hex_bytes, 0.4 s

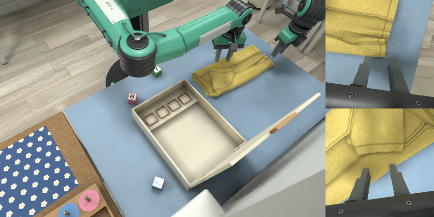R 247 664 654, 0 100 1, -100 0 -7, 34. L 460 634 662, -8 99 11, 84 1 54, 30. Camera 1474, 1 85 53, 100 -1 0

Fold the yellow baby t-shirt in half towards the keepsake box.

70465A76A83088967EB938007FA836800800800BA9
